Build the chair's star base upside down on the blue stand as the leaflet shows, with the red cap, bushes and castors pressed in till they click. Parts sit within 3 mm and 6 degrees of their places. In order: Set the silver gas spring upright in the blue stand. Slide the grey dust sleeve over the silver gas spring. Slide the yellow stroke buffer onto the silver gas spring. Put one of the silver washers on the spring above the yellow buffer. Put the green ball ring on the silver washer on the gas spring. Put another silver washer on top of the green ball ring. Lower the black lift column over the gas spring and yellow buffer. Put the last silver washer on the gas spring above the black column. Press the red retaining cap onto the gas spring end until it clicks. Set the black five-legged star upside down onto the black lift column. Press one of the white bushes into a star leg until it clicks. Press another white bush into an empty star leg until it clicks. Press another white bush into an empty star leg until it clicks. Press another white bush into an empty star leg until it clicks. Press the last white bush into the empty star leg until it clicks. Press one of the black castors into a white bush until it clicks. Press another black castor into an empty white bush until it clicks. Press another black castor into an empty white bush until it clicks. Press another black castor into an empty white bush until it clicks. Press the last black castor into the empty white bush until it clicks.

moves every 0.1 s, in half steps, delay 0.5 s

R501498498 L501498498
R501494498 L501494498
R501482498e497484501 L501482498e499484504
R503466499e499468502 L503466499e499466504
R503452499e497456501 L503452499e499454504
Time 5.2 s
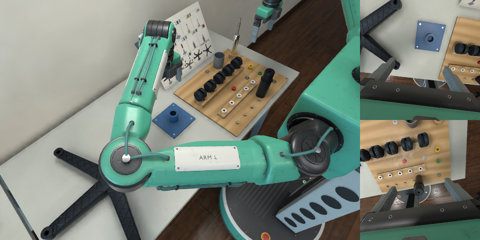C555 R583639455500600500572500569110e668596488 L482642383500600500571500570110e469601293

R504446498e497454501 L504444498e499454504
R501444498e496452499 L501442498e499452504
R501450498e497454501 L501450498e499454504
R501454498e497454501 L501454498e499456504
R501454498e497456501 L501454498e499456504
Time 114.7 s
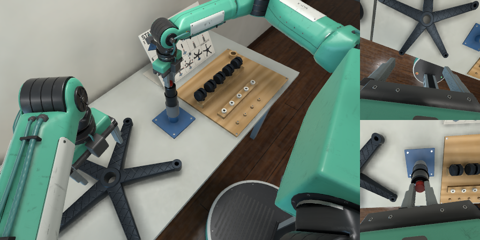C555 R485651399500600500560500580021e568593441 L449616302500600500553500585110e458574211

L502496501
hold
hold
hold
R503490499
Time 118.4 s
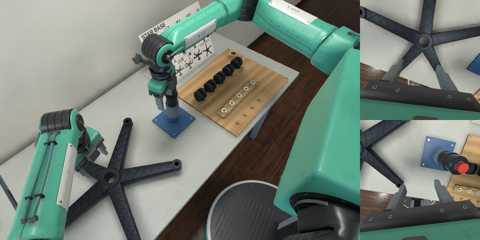C555 R481650369501600501534499594064e549592428 L425660318500600500547500588075e450592231

R495580436500472500500 L476572518e504544541
R497588447499474502500 L489550509501498503500
R500596464499474502500 L499524504
R502594479499474502500
R501576491500482500500
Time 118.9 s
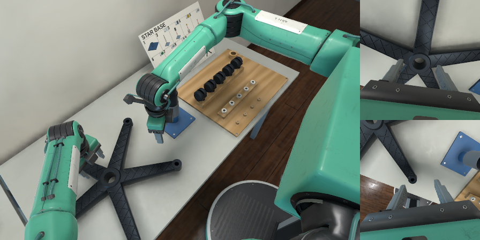C555 R478662347501600500512499599064e538598416 L415682326500600499544500590075e449602243

R502554497500488500500
R503528499
hold
hold
hold
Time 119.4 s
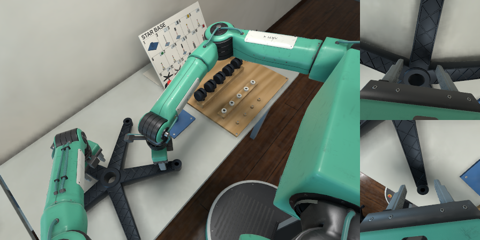C555 R477686334501600501487500599064e532612406 L411694328500600500543500590075e449609249

hold
hold
L503496499
L504494501
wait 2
L503498499
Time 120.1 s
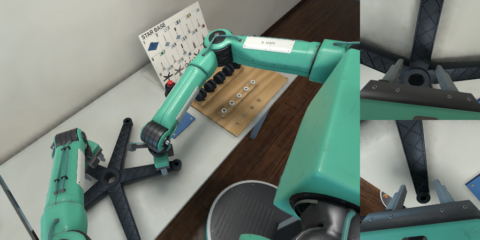C555 R477694334502600501482500598064e531616404 L411694328499600500543500590075e449609249

R502502501 L503502499
R502518501499500502500 L503520499
R499536502 L503542499
R499546502 L502554501
R500546500 L503556502
R503538499 L503546502
R503526499 L503530499e504516519
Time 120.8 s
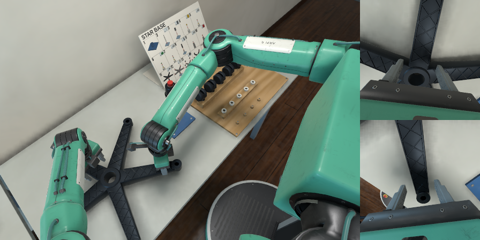C555 R477694334502600501482500598064e531616404 L411694328499600500543500590075e449608249

R503512499 L503514499
hold
hold
R502498501501500503460 L503496499500500500460
R502498501501500503460 L503496499500500500460
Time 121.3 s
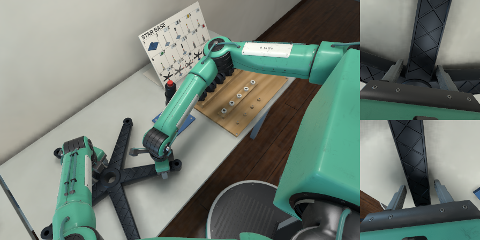C555 R476705334501600500482500598064e532622402 L411707328500600500543500590075e451616252

R503498499500500500460 L502496501500500500460
R503496499500502500490 L502498501500500500460
R503498499500500500490 L502498501500500500490
R502498501500500500490 L502498501500500500490
L502498501500500500490
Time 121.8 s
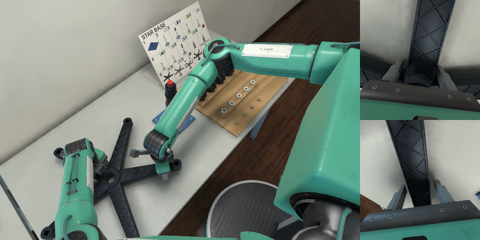C555 R476707334500600501482500598045e532623402 L411709328500600500543500590065e451616253

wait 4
R503468499 L502468501
R504438498500502500500 L502436501500502500500
R502412494499504502500 L501404503501504503500
R507400490499506502500 L503394502499506504500e493448486
R508394491499506502500 L506390506498506503500e493446496
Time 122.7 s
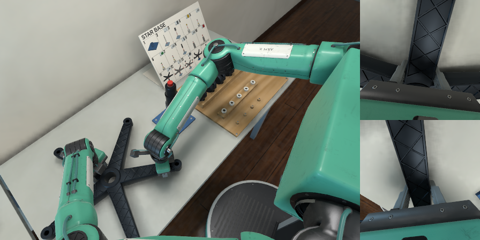C555 R477707334500600501482500598043e532623402 L411709328500600500543500590055e451616253

R511398498499506502500 L511388509498506503500e495450497
R516402506499506502500e502474511 L515390517499506502500e497452505
R523406513500506500500e511454524 L522396524499506502500e498454513
R533412522498506499500e514442529 L532404536497506501500e498462525
R538418530500506500500e525452538 L538410544499506502500e501466534
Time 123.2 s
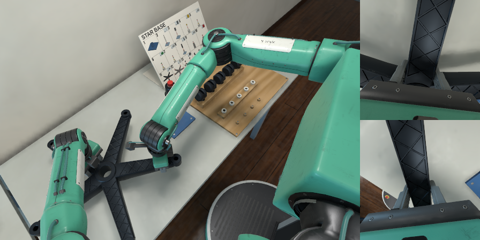C555 R477688332501600501486499599043e531614404 L412692329500600501546499589055e449609249

R545426537500508500500e532464543 L547418553499508502500e502468544
R549434545500506500500e540468548 L550428558499506502500e503468553
R555444551500506500500e547472553 L556438564499506502500e506472559
R557452555498506499500e553478554 L558446568499506502500e508480563
R560458557498506499500e557482555 L560452572499506502500e512482568
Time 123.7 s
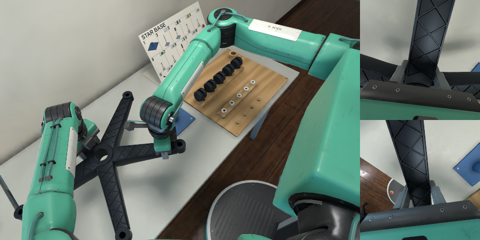C555 R483662336500600501491499600043e535598412 L418665337500600501551500586055e449595250

R560464557500506500500e561484553 L560456572499506502500e514482572
R560464557500506500500e565486551 L560458572498506503500e518482570
R559464556498506499500e568486550 L560458569498506503500e522486572
R560464557499506497500e571486548 L560458572499506502500e525482577
R559464559501506498500e574488544 L560458572501506503500e528480577
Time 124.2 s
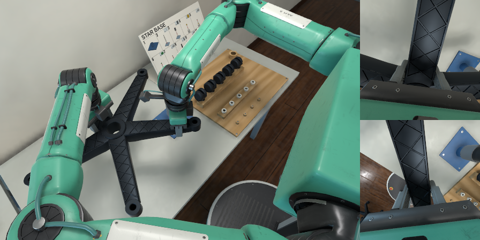C555 R496648350500600500497500600043e548591426 L431651354500600500556500583055e450588263

R560464557501506498500e576490541 L561458570501506503500e531482576
R560462557500506500500e581490537 L561458570499506502500e537484578
R559464556498506499500e585490535 L561458570498506503500e542488581
R557466555500506500500e585494531 L560460569499506504500e544486578
R559470556500506500500e588496527 L560466572501506503500e551486578
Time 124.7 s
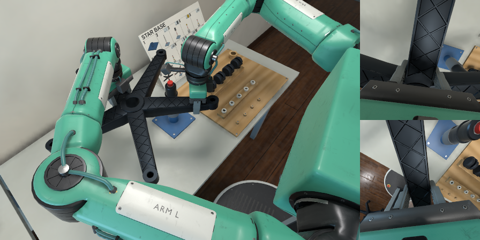C555 R511640366500600500503500600043e566586439 L447642374500600500560500580055e455584281

R560478557500506500500e593502523 L563474571501506503500e556490581
R559494556500506500500e592512521 L560490569499506504500e559506578
R552512549500506500500e582520514 L553508562501506503500e554514570
R533532529e552524508 L534530539501504503500e538522547
R513544509501502498500e521526504 L514542514501502503500e518524524
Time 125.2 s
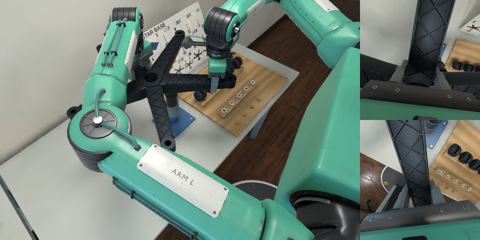C555 R527632382500600500509500600043e589584448 L463634394500600500565500576055e466580300

R502542494499502497500e503522502 L501540498e507522512
R500532493e502518501 L497528493e504520508
R503516495e502510501 L501508496e508510510
Le507504507
hold
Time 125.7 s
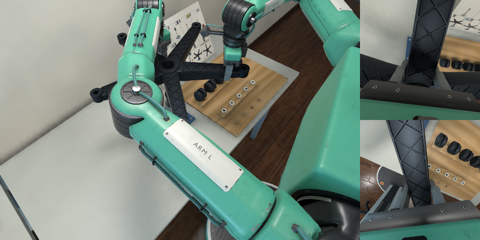C555 R538637393500600501514499599043e607588452 L474640408500600500569500573055e476584314

hold
R499496494500500500500 L499492494
R500498493 L499496494499500502500
R503502492 L500500493
R503504492500500500500 L501502491
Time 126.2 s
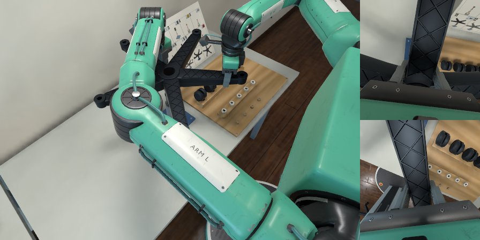C555 R538642393500600501514499599043e607590452 L474645408499600500569500573055e475587314

R501502491 L499502490499500502500
R500504493501500498500 L500502493
R501506496 L499502494e507502507
R502506497500500500500 L501502496e509500508
R502506497 L501502496e508506510
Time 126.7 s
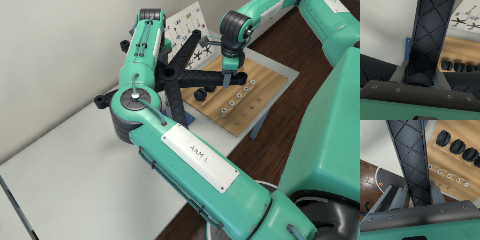C555 R537643392501600501514499599043e607591452 L474646407500600500569500573055e475588314

R502506497 L501502496e508504510
R503506495 L501504496e507506507
R503508495 L501504496e507508507
R501506496 L499502494e507502507
R502506497 L501502496e509502508
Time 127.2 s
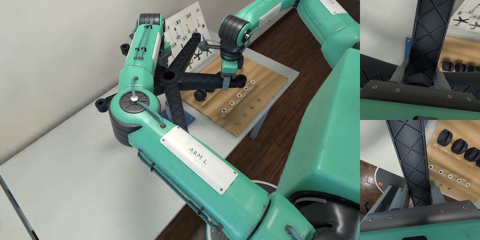C555 R537646392501600501514499599043e605592452 L474649407501600500569499573055e474589313

R502506497 L501502496e508508510
R502506497 L501502496e508506510
R501506496 L499502494e507502507
R501508496 L499502494e507504507
R502506497 L501502496e507506507
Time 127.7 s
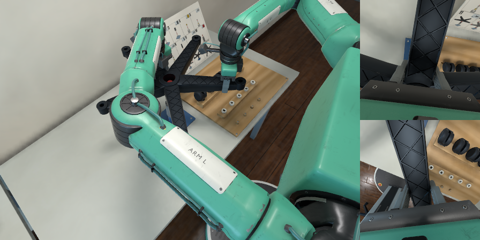C555 R537650392501600501514499599043e605594452 L474653407501600501569499573055e474591313

R503506495 L501502496e508508510
R503506495 L501502496e508508510
R502508497 L501504496e509504508
R502508497 L499504494
R502506497 L501502496
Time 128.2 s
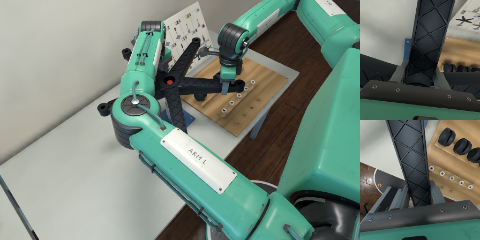C555 R537653392501600501514499599043e605595452 L474656407500600501569499573055e474593313

R502504497 L499500497
R503506495 L501502496
R503508495 L499502494
R501506496 L499502494
R502508497 L501506496
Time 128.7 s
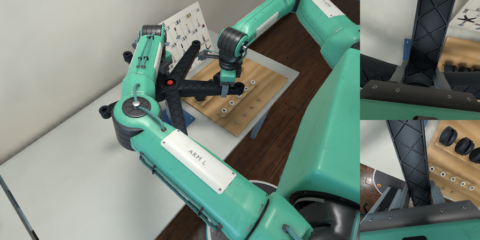C555 R537656392501600501514499599043e605597452 L474659407501600500569499573055e474594313

R501510498 L499512497
R499496497500500500500 L499494497500500500500
R499494497
R499494497 L498494496
hold
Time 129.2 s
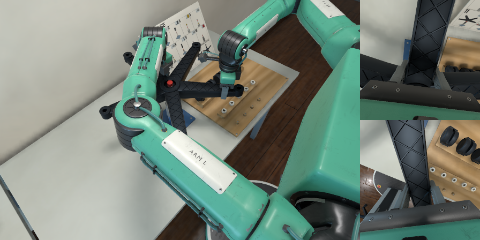C555 R537658391500600501514499599043e606598452 L474660407499600501569500572055e474595314

R502496497500500500500
hold
L502492497
hold
hold
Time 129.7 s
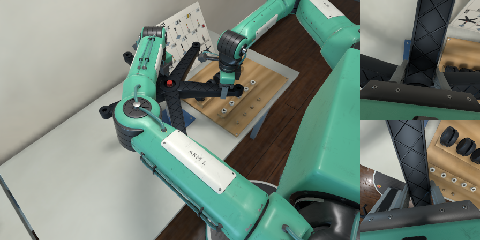C555 R537658391501600501514499599043e605598452 L474660407499600501569500572055e474595314

hold
R501500496500500500515 L501498496500500500517
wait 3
R501498498 L501498498
R501480498 L502478497498500499500
R501456498 L501452496
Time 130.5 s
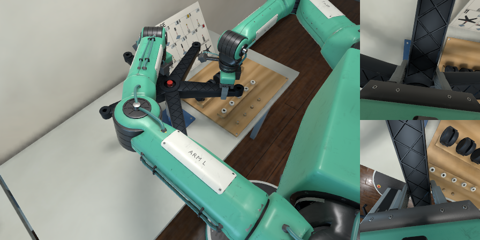C555 R537658391501600501514499599058e605598452 L474660407499600501569500572072e474595314

R505448503 L498428492
R508456510500498500482 L497418486
R517466533499496504500 L487424462e478460471
R528474559501494510500 L472440431e456462439
R536496572501494513500 L462454410e445470417
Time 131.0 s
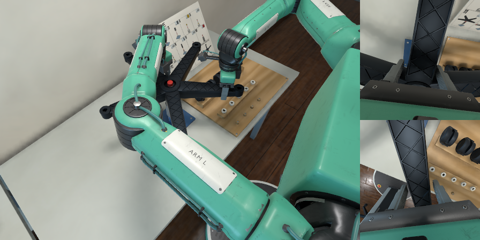C555 R537654392501600501514499599058e606596452 L474656407500600500569500572072e474593314

R540520577500492514500 L457464399e444478407
R538550566500492514500 L456476396e449490408
R532574553502492516500 L456482396e454496404
R524588536503492514500 L455484395e461494404
R519596522503494514500 L456484393e466494403
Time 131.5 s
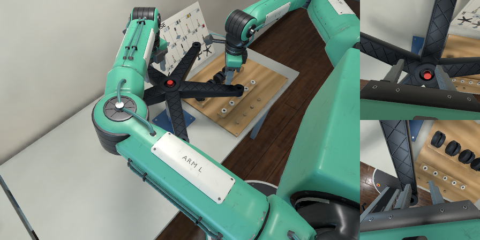C555 R542646401496600501511500599040e617594453 L469639397500600500569500572072e469585306

R512598511500494514500 L456484393e472496405
R508598503500492514500 L456484396e478498406
R501596488502492516500 L456484396e484498405
R490592469502492516500 L456484396e489498401
R478574449500492514500 L457484395e494500405
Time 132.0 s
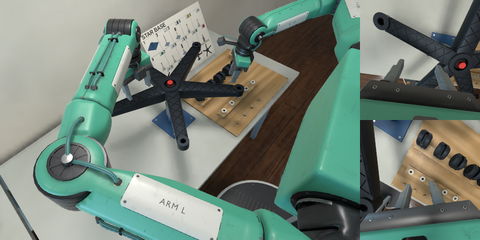C555 R550664416483599500504500600040e644599448 L458634370500600500569500572072e456580280

R469552438501494513500 L456484396e499500408
R471530447501496510500 L458484397e503504413
R483520464 L456484396e507506411
R494510484501498503500 L458484397e512504414
R499504494 L458482397e515506416
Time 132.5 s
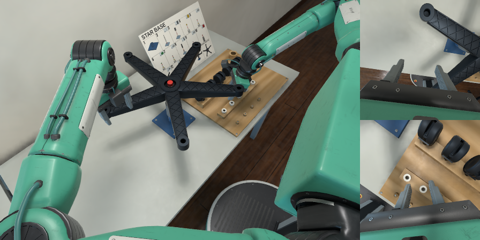C555 R549691412469595498495500600040e645607447 L445629341500600500569500572072e450579248

L458484397e518506423
R501498498 L456484396e521504425
L458486397
L458488397
L459496403
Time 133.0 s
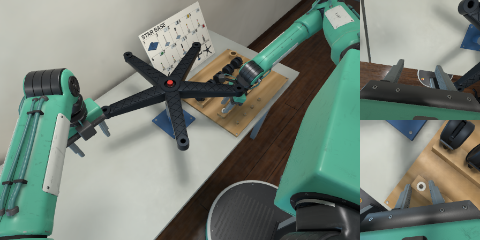C555 R544697404464593498493499600040e638611449 L435626316500600500569500572072e452580228

L460504406
L472516431
L485528461
L496524485
hold
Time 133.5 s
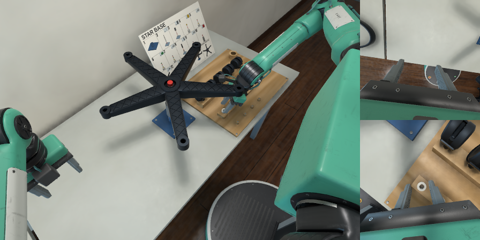C555 R544697404464593498493499600040e638611449 L423623287500600500569500572072e460583203

hold
R499514502
R498530503
R499530502
R500520500
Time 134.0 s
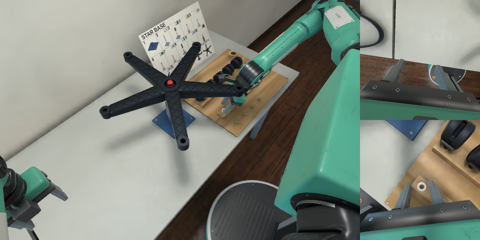C555 R544697404464593498493499600040e638611449 L418628277500600500569500572072e463586196

R503510499
hold
hold
R501498498502500501460
hold
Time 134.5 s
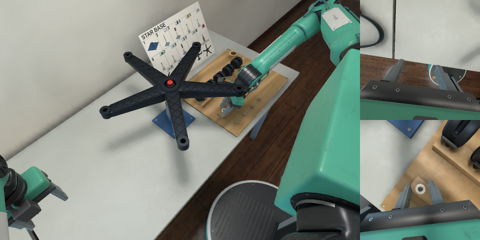C555 R544702404464593498493499600040e636614449 L418628277500600500569500572072e463586196

hold
hold
hold
hold
R502486501
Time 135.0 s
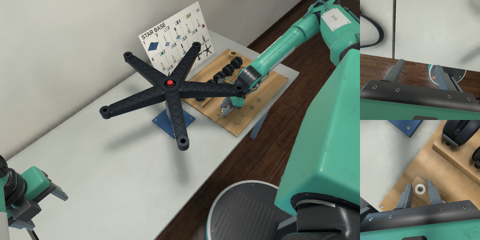C555 R544703404464593499493499600023e636614449 L418628277500600500569500572072e463586196

R502474501
R503464499
R502462501
R499468512
R497478529
R490472554499502502500
R480458569499504502500
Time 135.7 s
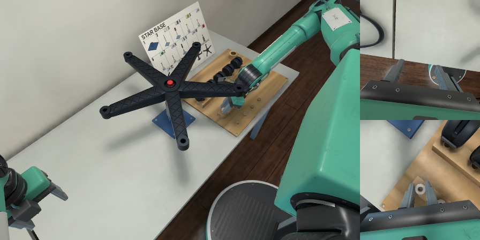C555 R544700404464593499493499600023e638612449 L418628277500600500569500572072e463586196

R468436563500508500500
R458418544500512500500
R454410522501514498500e471476512 L501500498
R454406508500514500500 Le499492504
R452402499500514500500
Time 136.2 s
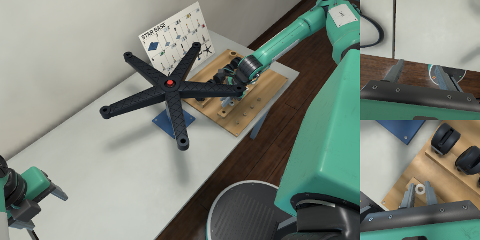C555 R543693410464593499493499600023e641609448 L418628277500600500569500572072e463586196

R453404495500514500500
R448406494500516500500
R442412497500516500500e430470511
R433418503500514500500
R427426509500514500500
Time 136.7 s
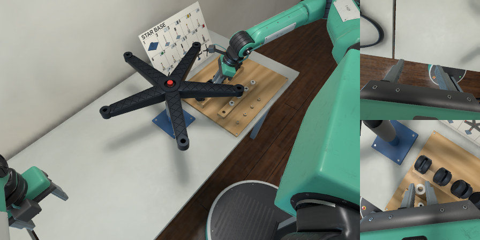C555 R531669421464593502505499600023e636602450 L418628277500600500569500572072e463585196

R420440516500518500500
R412448520500520500500
R407462527500522500500
R404472532502522501500
R403484536502522501500e410484483
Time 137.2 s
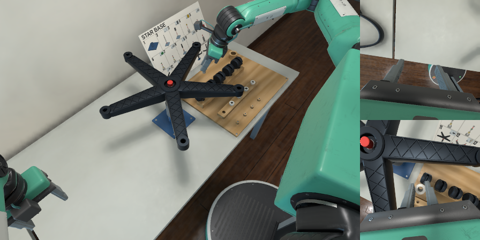C555 R517648420465593507517500598023e622596452 L418628277500600500569500572072e463584196

R405492538502522501500
R404496539502522501500
R401498540500522500500
R401502540499524502500
R402502538501524503500
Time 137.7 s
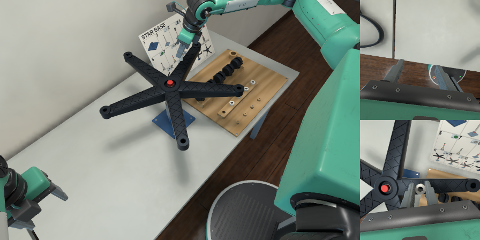C555 R493636427467594512535500594023e598592451 L418628277500600500569500572072e463585196

R403504536502520501500
R405504535502516501500
R408506530
R416508525
R443512517
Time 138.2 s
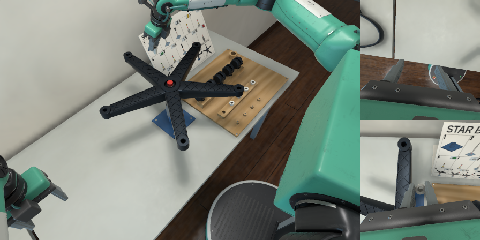C555 R464635438472594518556501583023e569590441 L418628277500600500569500572072e463585196

R473514511
R493510507502500501500
hold
hold
hold
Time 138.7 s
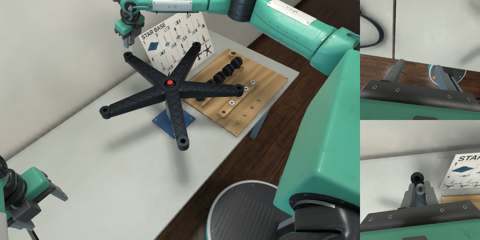C555 R440637445474594521563500578023e546591425 L418628276500600500569500572072e463585196

R504502501502500501500
R506508499504500501500
R506514499
R503518499
R503520499
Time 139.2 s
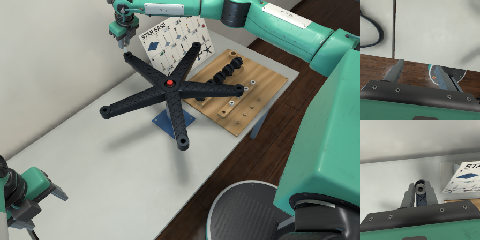C555 R437639446474594521563500577023e545592424 L418628277500600500569500572072e463585196

R504524501498500499500
R504524501
R502526501498500499500
R499524504497500498500
R498526506496500495500
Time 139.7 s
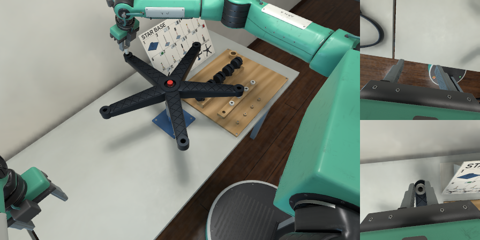C555 R437643446473594523563499577023e545594424 L418628276500600500569500572072e463585196

R498526506494500494500
R499528504496500495500
R501532503497500498500
R504538501
R506534499498500499500
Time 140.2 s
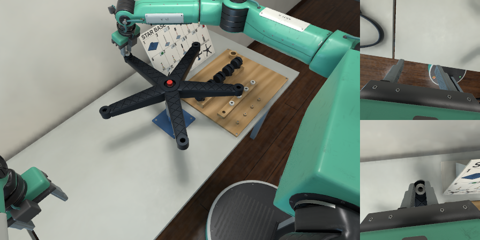C555 R437650446475595521563499578023e543597422 L418628277500600500569500572072e463585196

hold
hold
hold
R508506498
R511486498499502497500
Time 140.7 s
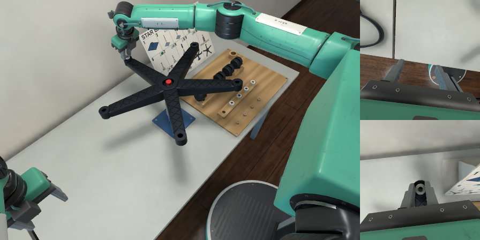C555 R436655447477595519563500578023e540600418 L419628276500600500569500572072e463585196

R512470493503502502500
R514458490509500508500
R518450488511500512500
R519452489509500511500
R512458493509500508500
